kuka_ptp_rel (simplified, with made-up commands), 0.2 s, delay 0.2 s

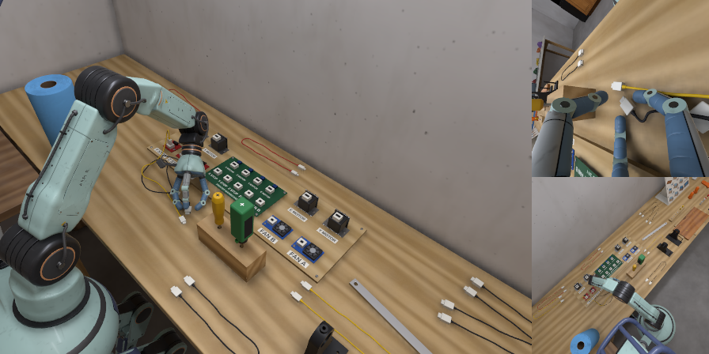R joints -12 28 99 -26 92 -19, 330 -30 884, -59 -54 -60, 44 41 -80, 42, tips 0 -29 147, 26 14 147, -25 14 146. Torso joints 153. Base. Camera -56 -659 1679, 55 47 -69, 68 -73 4

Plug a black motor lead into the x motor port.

PTP_REL {A1 -0.02, A2 -0.14, A3 0.04, A4 0.03, A5 -0.39, A6 0.14}
GRIP(30.4)
